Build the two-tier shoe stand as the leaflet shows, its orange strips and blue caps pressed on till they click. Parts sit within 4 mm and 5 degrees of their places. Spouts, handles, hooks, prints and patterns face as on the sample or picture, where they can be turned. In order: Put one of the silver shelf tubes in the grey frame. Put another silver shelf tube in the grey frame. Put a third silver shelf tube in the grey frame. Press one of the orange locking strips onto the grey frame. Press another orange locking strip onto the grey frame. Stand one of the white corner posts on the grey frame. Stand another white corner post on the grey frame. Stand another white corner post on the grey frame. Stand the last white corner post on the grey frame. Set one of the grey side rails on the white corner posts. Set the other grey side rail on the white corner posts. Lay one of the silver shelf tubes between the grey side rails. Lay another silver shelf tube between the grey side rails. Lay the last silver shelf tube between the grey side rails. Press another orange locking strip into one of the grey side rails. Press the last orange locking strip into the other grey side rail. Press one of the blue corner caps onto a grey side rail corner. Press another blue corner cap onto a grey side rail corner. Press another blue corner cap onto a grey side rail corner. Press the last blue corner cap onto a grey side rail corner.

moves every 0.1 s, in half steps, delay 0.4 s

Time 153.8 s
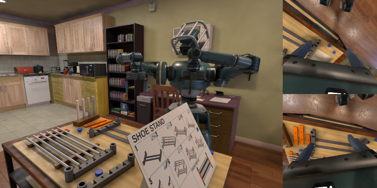C512 R491555503500600500598500479110e462500572 L566550465500600500598500478110e640510465

hold
L506488489499502502500
L513470473496504503500
L525446450492510507500
L533426431487516511500e542456511
L539416421483520514500e546448516
L538410418481524515500
L539412416481524515500
L539412416479524514500
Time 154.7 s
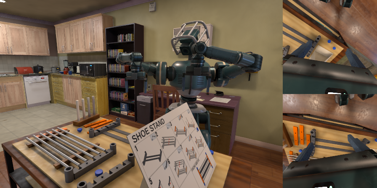C512 R491555503500600500598500479110e462500572 L571541455495600495596503472110e646505466

L542414416480522512500
L541418417482518508500
L533446431485512506500
L522482455492508502500
L512508477
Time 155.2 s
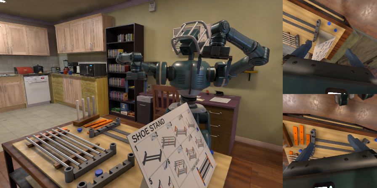C512 R491555503500600500598500479110e462500572 L581517434480596481587508451110e654497470

hold
hold
L497500501
hold
hold
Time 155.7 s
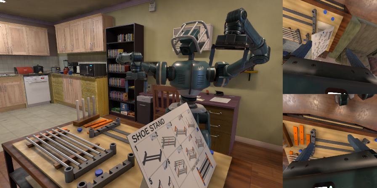C512 R491555503500600500598501479110e462500572 L586512423476594477583507445110e655496470

R499500502500502500500
R496502503499504497500
R495504502497508496500
R494504503498512495500e498510512
R493504505497514494500
R493506505496516491500e497520519
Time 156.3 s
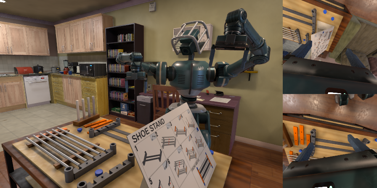C512 R490555503500600500598500478110e462501572 L586512423477594476583507445110e655496470

R494510503497518489500e494526519
R495512502498520487500e493530517
R497514501497522485500e491542516
R501516498495522484500e492546514
R506518497496520482500
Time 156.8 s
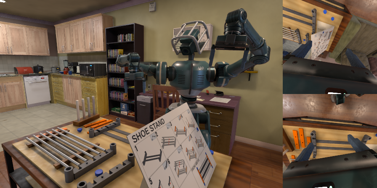C512 R489556504506600497594493467110e461506577 L586512423477594476583507445110e655496470

R513520493499520481500e492552502
R518520487499518481500e492552493
R526520482500516479500e492554486
R533518477500514479500e493558480
R541518475502512480500e494554469 Le500498500
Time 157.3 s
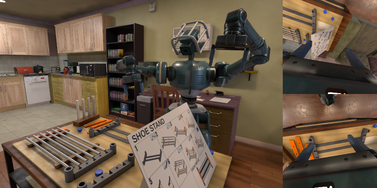C512 R489560503520598492585479451110e459519579 L586512423476594476583507445110e655496470

R548516471503510481500e495550463
R555510466502506483500e497542451
R560508465506502485500e499536440
R564502467507500488500e501526435
R566498467507498492500e504514429
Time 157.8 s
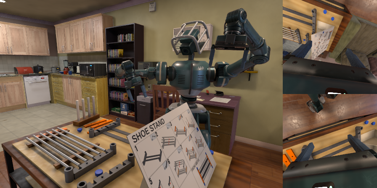C512 R498565498535593489572466440110e457532573 L586512423477594476583507445110e655496470

R566496470506498497500e507506429
R565494472506496501500e509496425
R564494475507496504500e511490426
R560492478507496508500e515478426
R553492481505496512500e516466433
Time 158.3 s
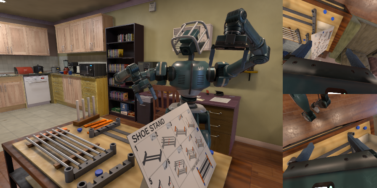C512 R514566490544589493568462437110e458539556 L586512423477594476583507445110e655496470

R547492485506496515500e519458435
R541494488505498516500e518456442
R534492489503500520500e522452448 Le500498500
R525494491502500522500e522450455
R518494492502502522500e523446462
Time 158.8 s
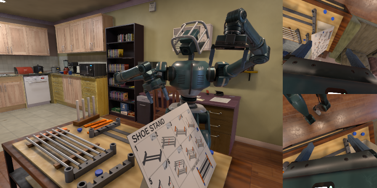C512 R529564484538592500572470438110e462532537 L586512423477594476583507445110e655496470

R512494491500504521500e521450470
R507494492498504520500e523452474
R504496493498504520500e520456479
R501496494499504518500e521458482
R498494495499504515500
